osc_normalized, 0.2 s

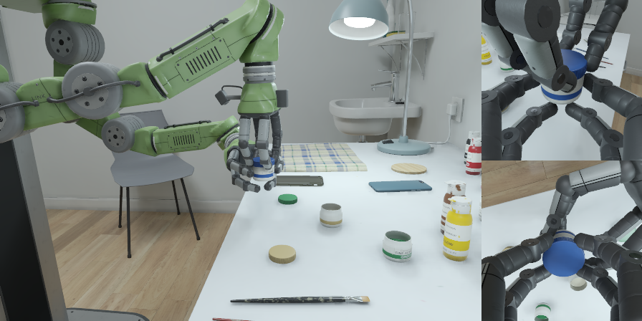R 616 -62 134, 0 0 -100, 21 98 0, 20, tips 19 -15 145, 18 21 145, -18 22 145, -18 -19 145. L 613 -53 93, 45 -87 -21, -89 -46 0, 39, tips 18 27 147, 18 -28 147, -18 -12 147, -18 12 147. Camera 692 -710 309, -17 95 -26, 98 17 -5

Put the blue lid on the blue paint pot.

[0.000, 0.000, 0.000, 0.000, 0.000, 0.000, 0.92, 0.000, 0.000, 0.000, 0.006, 0.000, 0.000, 0.006, 0.001, 0.000, 0.000, 0.000, 0.000, 0.000, 0.000, 0.000, 0.000, 0.000, 0.000, 0.40, 0.000, 0.000, 0.000, 0.000, 0.000, 0.000, 0.000, 0.017, 0.000, 0.000, -0.017, 0.000]
